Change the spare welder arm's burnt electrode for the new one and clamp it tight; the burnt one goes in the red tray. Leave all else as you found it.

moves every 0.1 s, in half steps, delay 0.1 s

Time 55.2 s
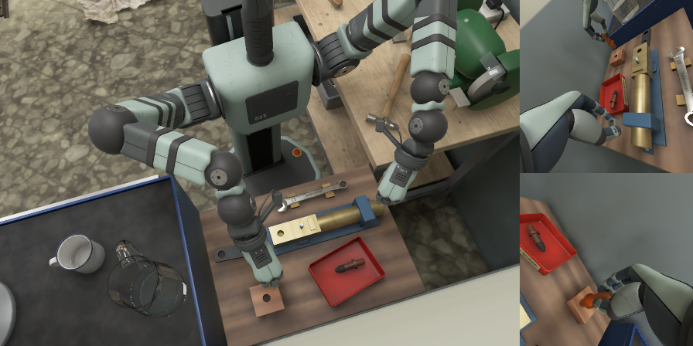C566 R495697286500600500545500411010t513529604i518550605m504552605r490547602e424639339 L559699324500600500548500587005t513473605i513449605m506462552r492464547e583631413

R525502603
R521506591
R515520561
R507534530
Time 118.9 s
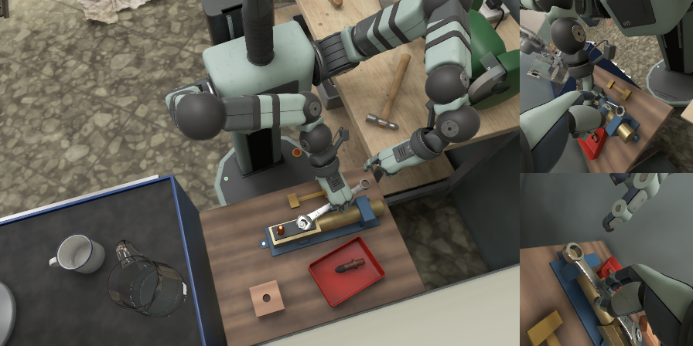C566 R536714327502600497549496413003t513532604i520548604m505547604r492536549e464637343 L564690337516599500598484513000t528434579i524408602m505466554r492468549e588637406

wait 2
Lt500508509i498500500m500500501
Lt497530523i494501501m500499503r500500501
Lt492551526i491502502m500499506r500499504
Lt489560516i492503502m501499505
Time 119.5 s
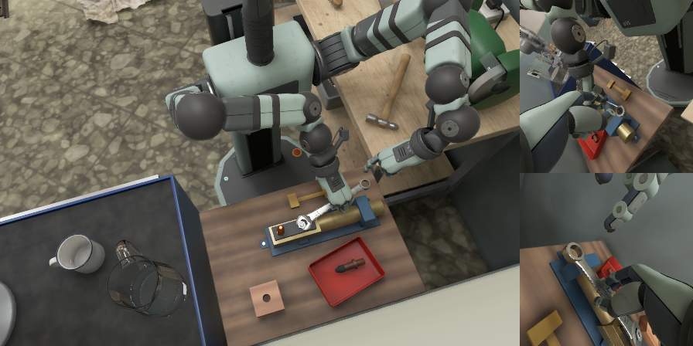C566 R536714327502600497549496413003t513532604i520548604m505547604r492536549e464637343 L564690337516599500598484513002t527451596i520408603m505466556r492468550e588637406

Lt488550502i495503501m501499505r500499504
Lm500498504r500498503
Li499500500
Lm500499501r500499501
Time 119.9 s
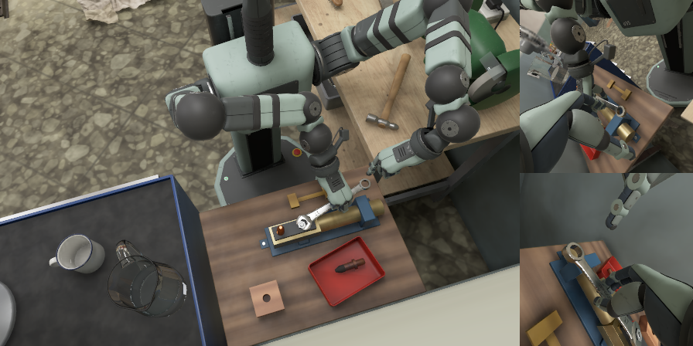C566 R536714327502600497549496413003t513532604i520548604m505547604r492536549e464637343 L564690337516599500598484513056t514507604i513413605m505464562r492467555e588637406

Lt499500500i499501500
L494502501501508502500t499492501i499505501
L489506500502524504500t500488501i500508501
L487508499502534505500t500487501i500510501
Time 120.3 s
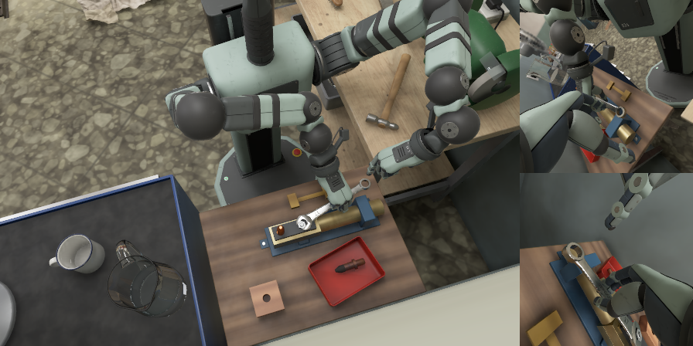C566 R536714327502600497549496413003t513532604i520548604m505547604r492536549e464637343 L564691337515599500599485509053t513505604i512416605m505463563r492466555e588637406

L485508500502536505500t500488500i500510500
L485508500502536505500t500494500i500510500
R496498502 L486508502502536505500t500494500i500509500
L487508501502536505500t500495500i500504500
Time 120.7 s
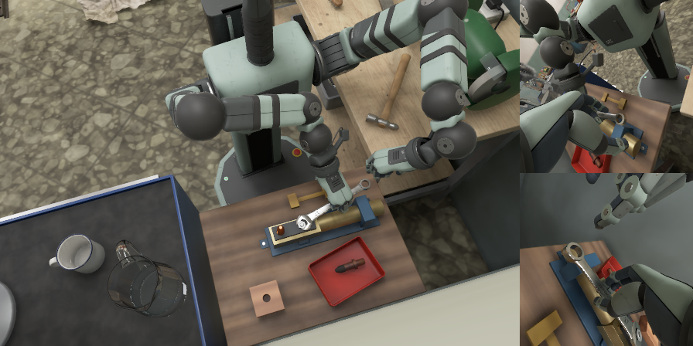C566 R536714327502600497549496413003t513532604i520548604m505547604r492536549e464637343 L561693336510599498598490481034t513492604i513429605m505463563r492466555e584635400

L487508499502538505500t499500500i500501500
L485508500503536507500t500488499i501513499m500500499r500500499
L485508500503536507500t500499500i500502500m499500500r500500501
L487510501502536505500t500494499i500506499m500500499r500501500
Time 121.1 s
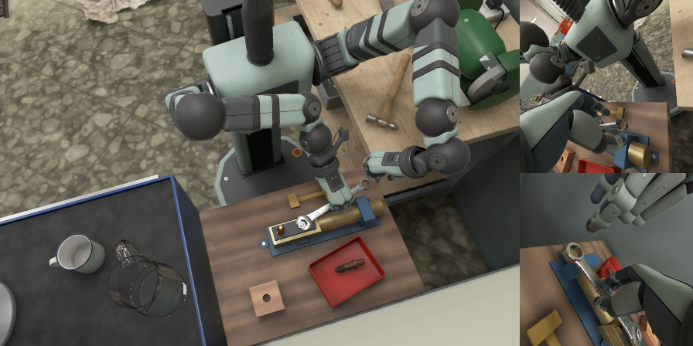C566 R536714327502600497549496413003t513532604i520548604m505547604r492536549e464637343 L558695336505600498589495455022t513485604i513438605m505463562r492466555e578634395

Ri499497500 L487508499502536505500t500504500i499495500m500500501r500500501
L487512499502532505500
L485518500502528504500
L487524499501518502500
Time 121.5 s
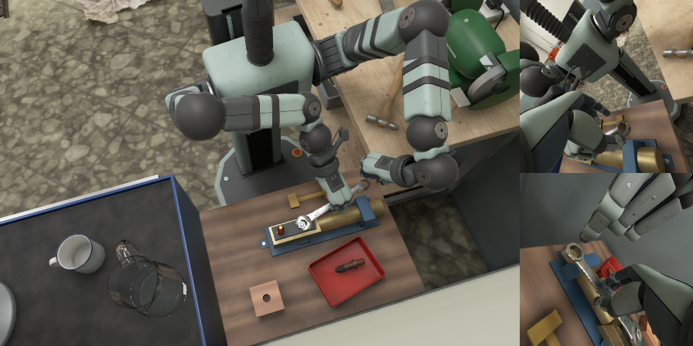C566 R536714327502600497549496413003t513532604i520548605m505547604r492536549e464637343 L556697336500600499575499434026t512487604i512434605m505463563r492466556e572634389

Rt500502499i500498499 L485532500
Rt500501500i500499500r500500501 L489528500500502500500
Rt499500500m500501501r500499502 L494514501
Rt500501500i500498499m500500501
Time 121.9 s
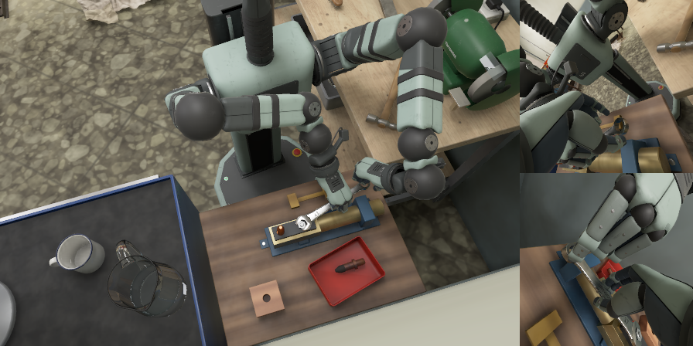C566 R536714327502600497549496413004t512531604i520548605m505547604r492536549e464637343 L553703335500600500570500429027t512488604i512434605m505463563r492466556e571635386

Ri500498499
Rt500501500
Rr500500501
Rt500501500i500500501m500501500r500500502 L499500503
Rt500501500 L497510503
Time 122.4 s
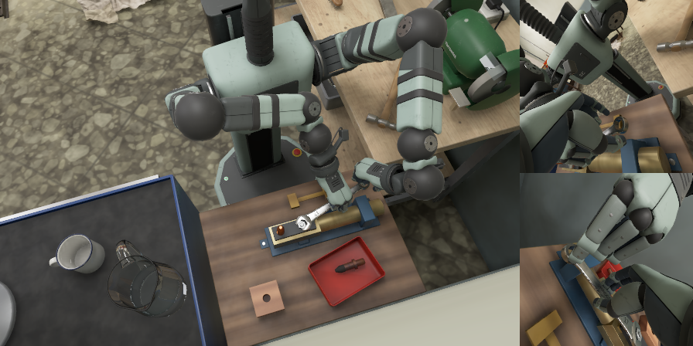C566 R536714327502600497549496413005t512530604i520548605m505547605r492535551e464637343 L553704335500600500571500429027t512488604i512434605m505463563r492466556e571636385

L498522505
Rt501500500r500499501 L497526503
L497524503
Rr500500501
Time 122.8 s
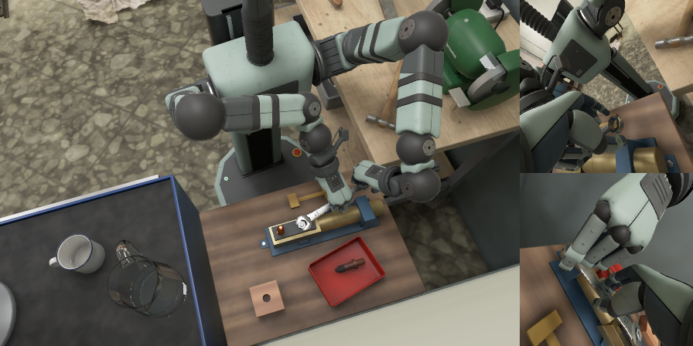C566 R536714327502600497549496413007t513529605i520549606m505548605r492534553e464637343 L553709336500600500571500429027t512488604i512434605m505463563r492466556e572637384

Rt500501500 L498502501
Rr500500501 Lt500499500
Lt500495500i500504500
Lt500492500i500507500
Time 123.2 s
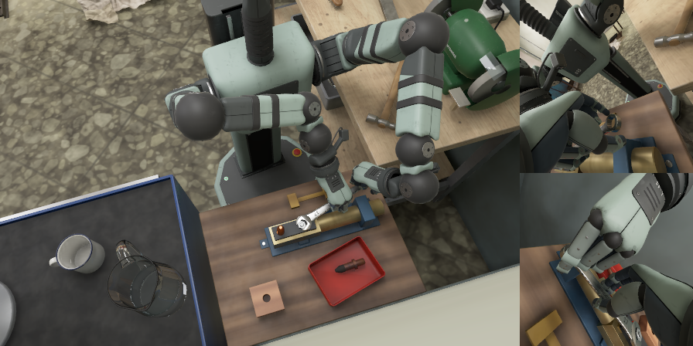C566 R536714327502600497549496413007t513529605i520549606m505548605r492534554e464637343 L553709336500600500571500429027t513487604i512434605m505463563r492466556e572637384

Lt500490500i500510500
Lt500495500i500506500
Lt501496499i501505499m500500499r500500499
Lt500494498i501508498m500500497r500500497
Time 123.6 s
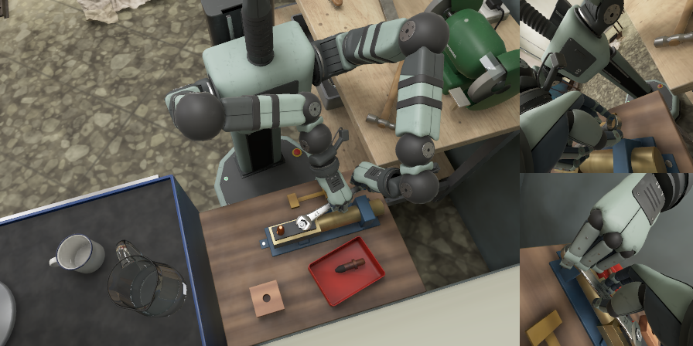C566 R536714327502600497549496413007t513529605i520549606m505548605r492534554e464637343 L553709336500600500571500429014t513479604i512442605m505463563r492466556e572637384

Lt500497499i501505499
Lt500496499m500500497r500500497
Lm500500497
Li500505499r500500498
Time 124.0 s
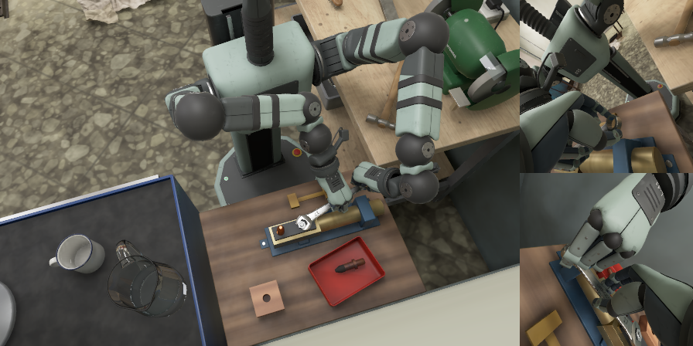C566 R536714327502600497549496413007t513529605i520549606m505548605r492534554e464637343 L553709336500600500571500429012t513478604i513443605m505463559r492466553e572637384

Lm500500497r500500498
Lt501496500r500500498
Lt501495500i501506499m500500498r500499498
Ri500499500 Lm500499498
Rt500499500i500501500 Lt501494499i501507499r500499499
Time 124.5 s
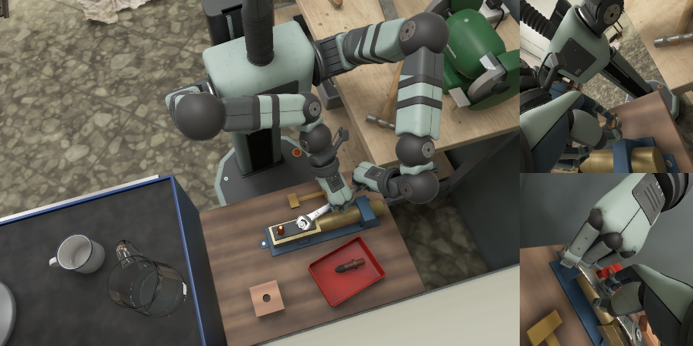C566 R536714327502600497549496413007t513529605i520549606m505548605r492534554e464637343 L553709336500600500571500429012t513477604i513443605m505463556r492465550e572637384

Rm500501500 Lt501493498i501508498r500499499
Rt500499500 Lr500499499
Rt500498500i500501500m500502500 Lm500500499
Rt500498500i500502500m500502500
Rt500495500i500506500m500506500 Lt501492498r500500499
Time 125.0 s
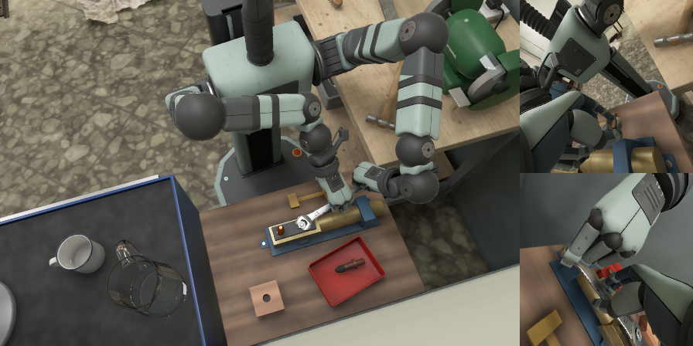C566 R536714327502600497549496413010t513528605i520551606m505550605r492534554e464637343 L553709336500600500571500429012t513477604i513444605m505462554r492464548e572637384

Rt500493500i500508499m500508500r500500501
Ri500505499m500506500 Lt501491498i501508498
Lm500500499
Rt500499500
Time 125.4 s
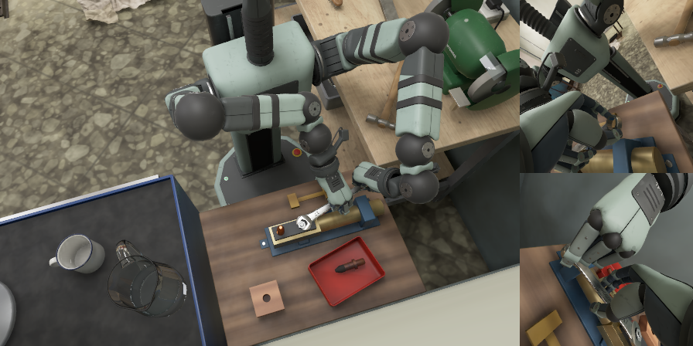C566 R536714327502600497549496413024t513521605i520558605m506557605r492534555e464637343 L553709336500600500571500429012t513477604i513444605m505462553r492464547e572637384

hold
R493498499502500499500
R484494494505500496500
R478492490507500492500
R478492490507500490500
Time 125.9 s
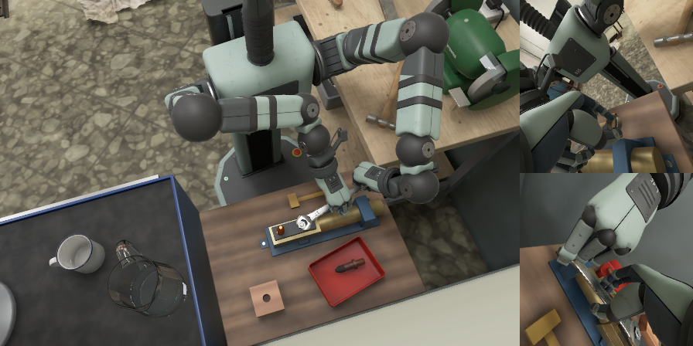C566 R535713327503600498549497413024t512521605i520558605m506558605r492534555e462637342 L553709336500600500571500429012t513477604i513444605m505462553r492464547e572637384

R483494492504500494500
hold
hold
hold
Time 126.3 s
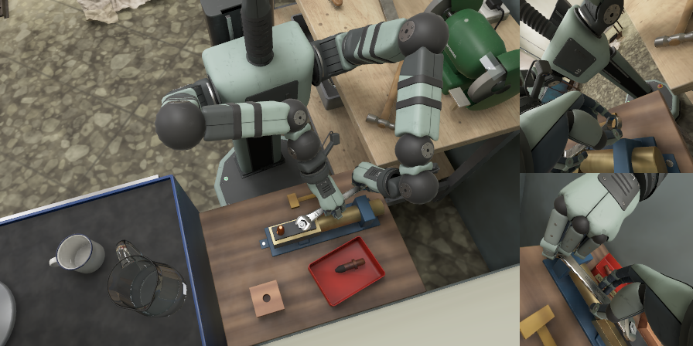C566 R532712325507600502549498413024t512521605i520558605m506558605r492534555e456637339 L553709335500600500571500429012t513477604i513444605m505462553r492464547e572637384

hold
hold
hold
R501498502
hold
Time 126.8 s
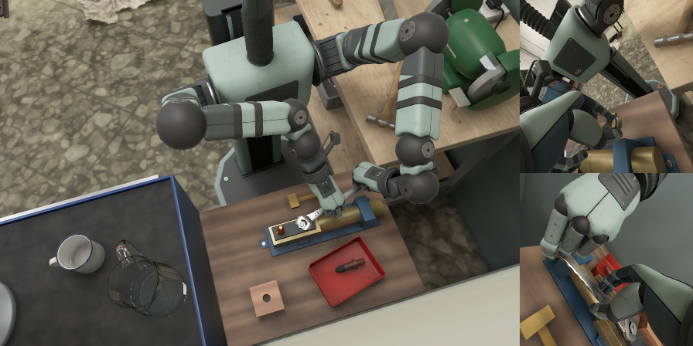C566 R532712325507600502549498413024t512521605i520558605m506558605r492534555e456637340 L553709336500600500571500429012t513477604i513444605m505462553r492464547e572637384

hold
hold
Rt500504500i500498500m500498500
Rt500506500i500496500m500495500
R498498501t500506499i500496500
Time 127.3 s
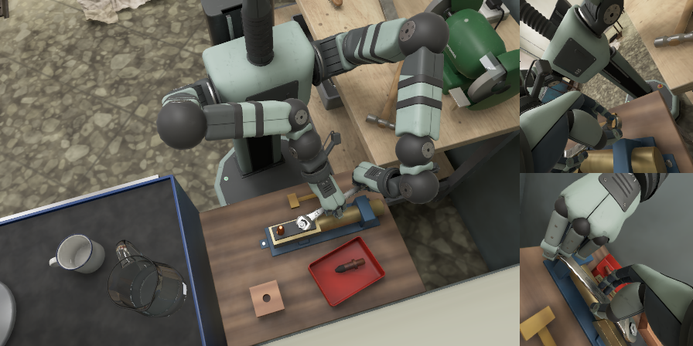C566 R532712325507600502549498413022t513523605i520557605m506557605r492534555e456637340 L553709336500600500571500429012t513477604i513444605m505462553r492464547e572637384

Rt500506500i500495500m500495500
Rt500501500i500495500m500498500
Rt500502499i499500500
R498500501t501507497i499499499m500497498r500500499 Lt502491498
Rt501509497i499498499r500500497
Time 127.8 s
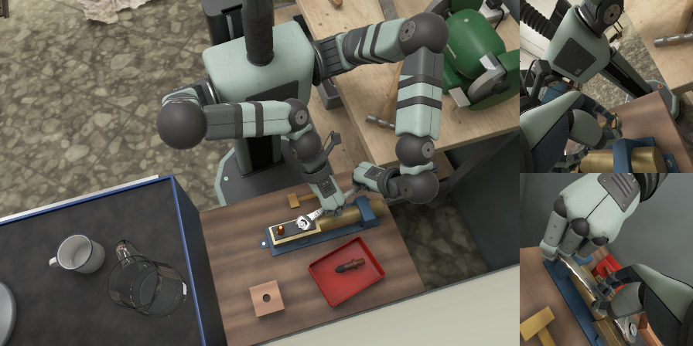C566 R532712325507600502549498413015t512525605i520553606m506553606r492534555e456637340 L553709336500600500571500429012t513477604i513444605m505462553r492464547e572637384

hold
Ri500497499m499497499
Rr500500498
Rr500500498
Rr500500498
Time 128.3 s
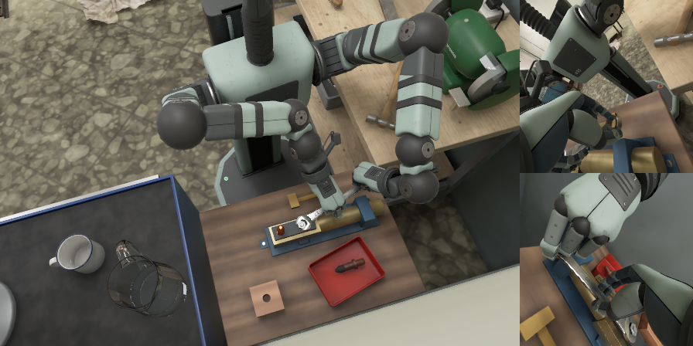C566 R532712325507600502549498413014t513526604i520552605m505553605r492534551e456637339 L553709335500600500571500429012t513477604i513444605m505462553r492464547e572637384

L500500504
R502498504r500501498 L502500505
R503498507 L506498508
R507498510 L508498514
R510498513 L509498516
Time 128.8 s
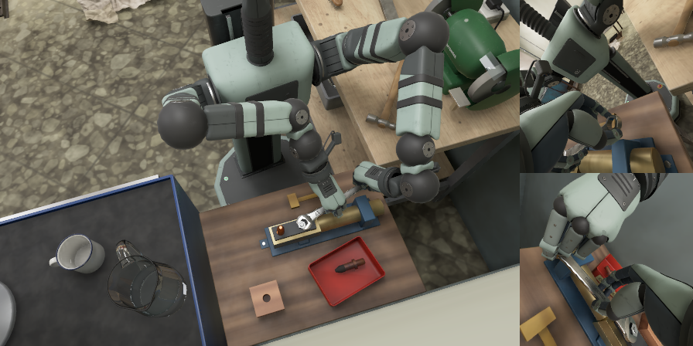C566 R533712325507600502549498413014t513526604i520552605m505553605r492535549e457637340 L554709336500600500571500429012t513477604i513444605m505462553r492464547e573637385

R510496513 L511496515
R509496511 L509498511
L505498506
Rt499507498r500501499
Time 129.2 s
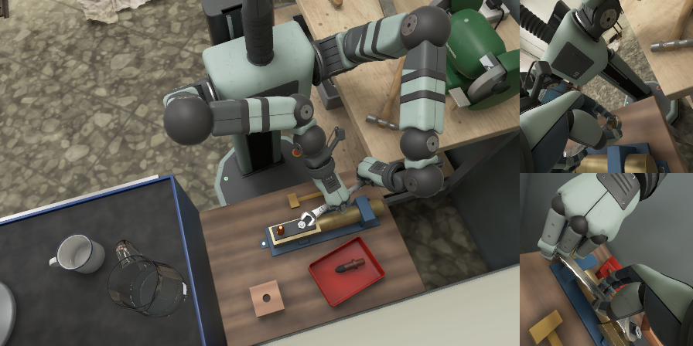C566 R536712328507600502549498413014t513526604i520553605m505553605r492535549e460637341 L556709339500600500571500429012t513477604i513444605m505462553r492464547e574636387

hold
hold
Lt502494499i500506499
Lt501498500i500502500
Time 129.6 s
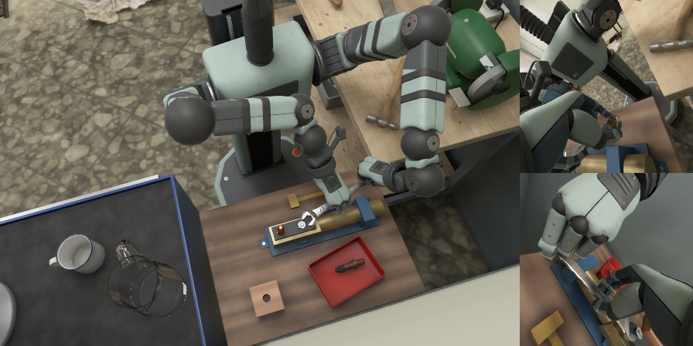C566 R536712328507600502549498413014t513526604i520553605m505553605r492536548e460637341 L556709339500600500571500429012t513477604i513444605m505462553r492464547e573636387

Lt500501500i501500500
Li501500500
Lt500501500i500499500
Lt500501500
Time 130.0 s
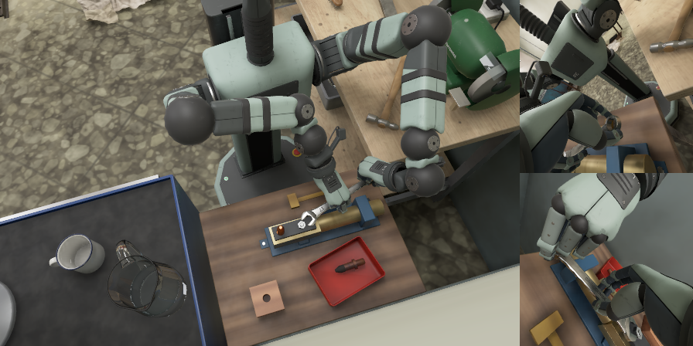C566 R535712328507600502549498413014t512526604i520553605m505553605r492536548e460637341 L556709339500600500571500429014t512479604i513442606m505462553r492464547e573636387

Lt501504500i500497500
Lt500506500i500495500m500501503r500501503
Lm500501506r500502505
Lm500502506r500502505
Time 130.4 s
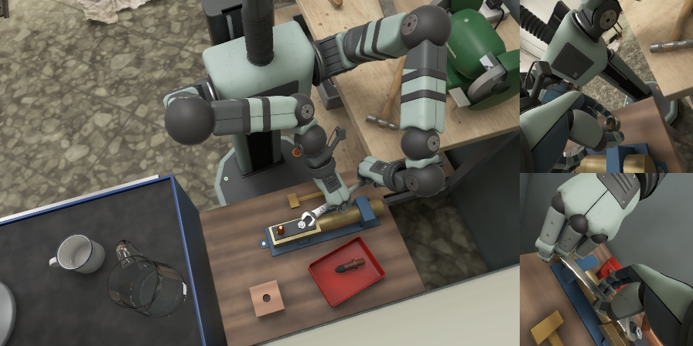C566 R535712328507600502549498413014t512526604i520553605m505553605r492536548e460637341 L556709339500600500571500429020t513483604i513438606m505463554r492465549e573636387

Lm500500505r500501504
Lm500500504r500500503
L499492503m500499503
L499464503
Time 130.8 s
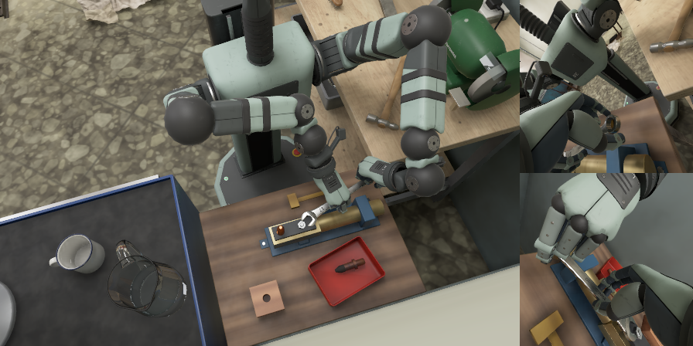C566 R535712328507600502549498413014t512526604i520553605m505553605r492536548e460637341 L556709339500600500571500429022t512485604i513437606m505464561r492466554e573636387

R499494503 L499438503500498500500r500500501
R497480503 L503434501500494500500
R493470508500502500500 L510444498500488500500
R475476518499510503500 L522462495500478500500
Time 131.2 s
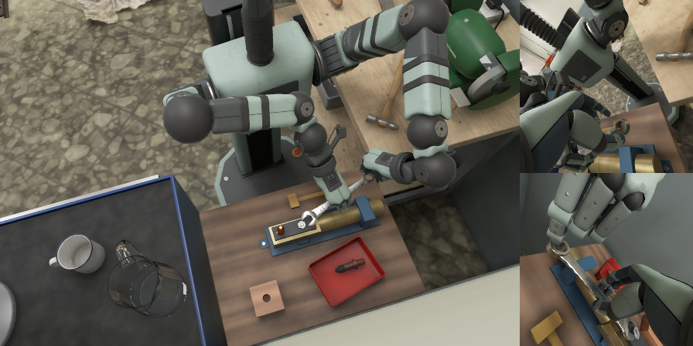C566 R535709328507600502549498413014t512526604i520553605m505553605r492536548e459635343 L558696339500600500574500433022t512485604i513437606m505463562r492466555e572633391

R457488531499518507500 L531476495500470500500
R447494539499524507500e497470541 L535482495500466500500
R446502540499526507500e498472545 L534484493500466500500
R451514533499522507500e507484530 L532484494500466500500
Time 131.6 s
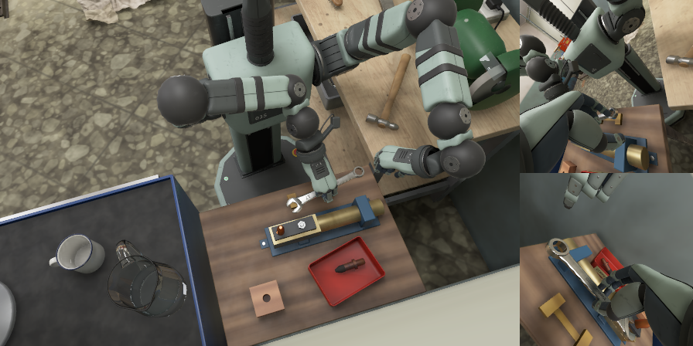C566 R525708335503600500534499406014t512526604i520553605m505553605r492536548e458629351 L565691337499600500588500452022t512485604i513437606m505463562r492466555e578634394

R466526522501514506500 L532484492500466500500
R481542511 L534482489499466498500
R491556504501502502500 L533484491499466498500
R496562502 L533482491500466500500
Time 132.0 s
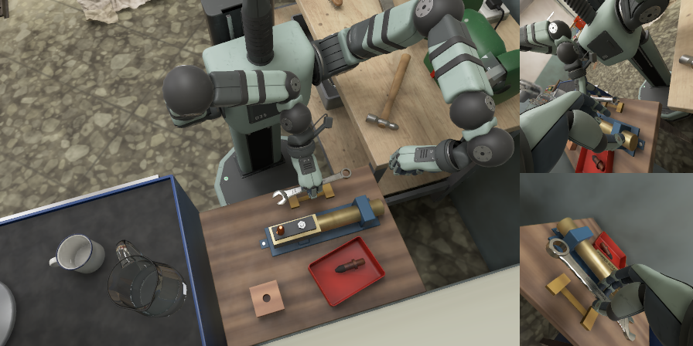C566 R520715338500600500528500404014t512526604i520553605m505553605r492536548e460629352 L572688335500600500596500473022t512485604i513437606m505463562r492466555e581635396

R497554503 L531484495500468500500
R497532503 L517490499
L501496502500494500500
L494498501
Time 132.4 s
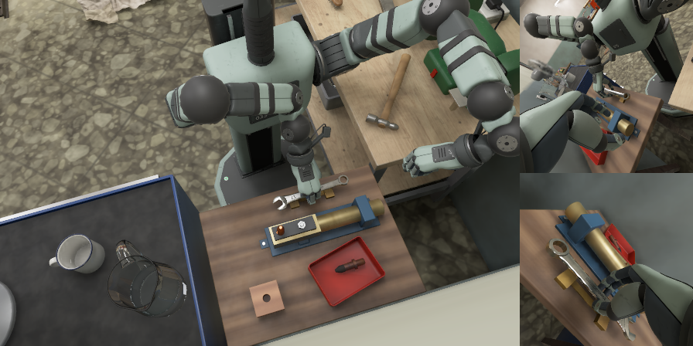C566 R520724338499600500528500404014t512526604i520553605m505553605r492536548e467633349 L578686334499600500600501491022t512485604i513437606m505463562r492466555e585636399

hold
hold
R500500500
R500508500499502498500
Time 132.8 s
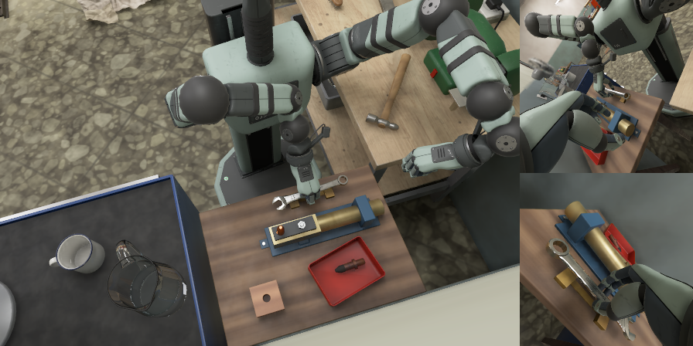C566 R520724338499600500528500404014t512526604i520553605m505553605r492536548e467633349 L578686334499600500600501492022t512485604i513437606m505463562r492466555e585637399

R500516500499504498500t501507499m500496499
R500518500500504500500
R500516500500504500500
R498514501
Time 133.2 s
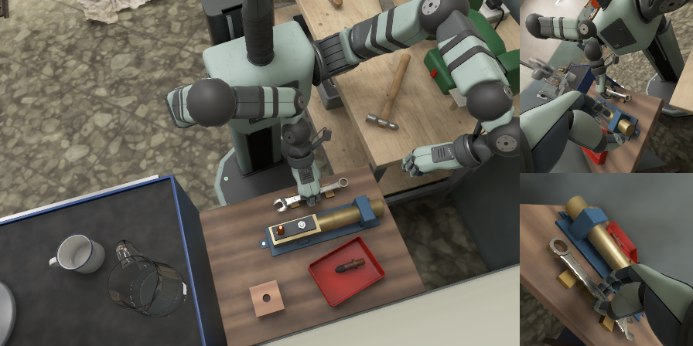C566 R521728338500600500525500403014t512526605i520553605m505553605r492536548e470635349 L578686334499600500600501492022t512485604i513437606m505463562r492466555e585637399

R496512502t501505499i499498500
R496508502t500502500i500499500m500499500
Rt500499500i500500499m500501500
Ri500501500
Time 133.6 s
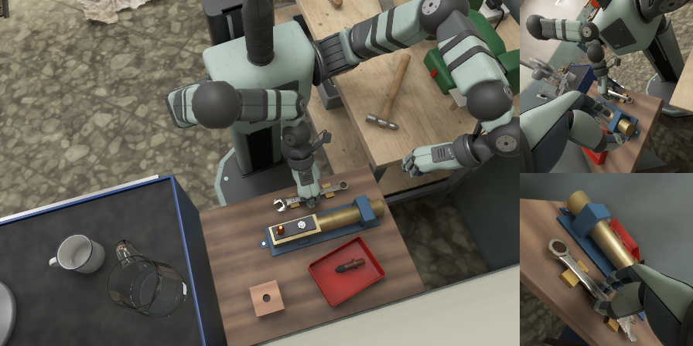C566 R521730338500600500525500403014t512526605i520553605m505553606r492536548e472636348 L578686334499600500600501492022t512485604i513437606m505463562r492466555e585637399

Rt500499500i500502500m500502500
Rt500499500m500502500
Rt500497500i500503500m500504500
Rt500493500i500506500m500506500r500499503
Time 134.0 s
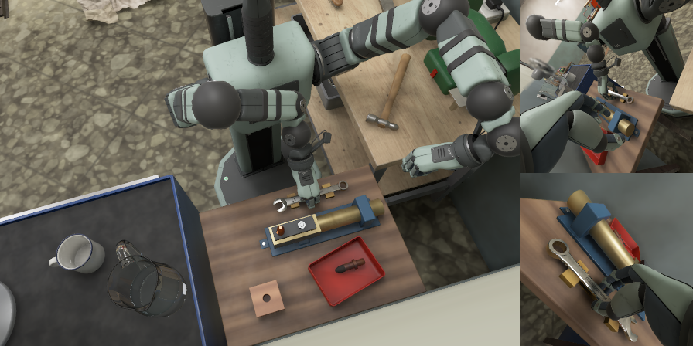C566 R521730338500600500525500403017t512525605i520554605m505555606r492536548e472636348 L578686334499600500600501492022t512485604i513437606m505463562r492466555e585637399

Rr500498505
Rm500502500r500498505
Rr500499504
Rr500500503
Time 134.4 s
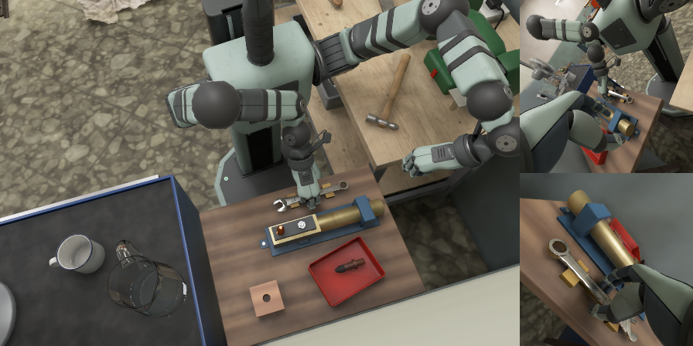C566 R521730338500600500525500403029t512519605i520560605m505560606r492534553e472636348 L578686334499600500600501492022t512485604i513437606m505463562r492466555e585637399

hold
hold
R498482501t501500500r500500501
R499460503
R497438503
